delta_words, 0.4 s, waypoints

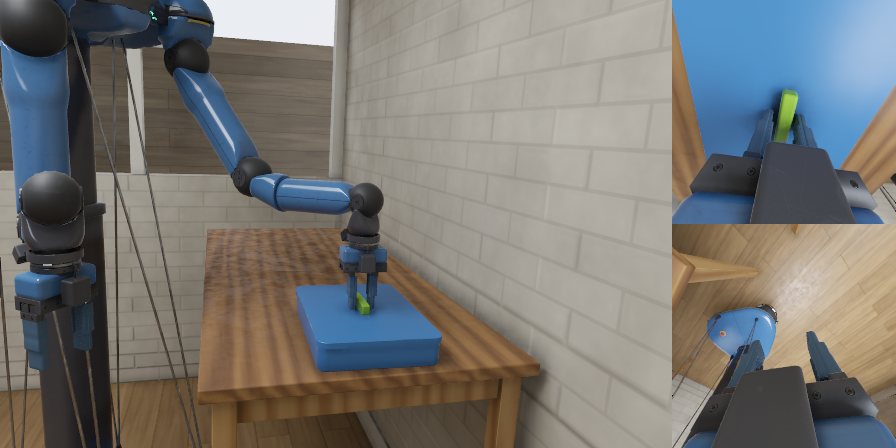R -386 327 679, 0 100 0, -36 0 -93, 62. L 69 360 1035, 0 100 0, -98 0 -20, 31. Base. Camera 434, 1 18 98, 100 -4 0

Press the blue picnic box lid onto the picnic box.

R right 0 L left 2 up 9 away 5 open 3 B500500500
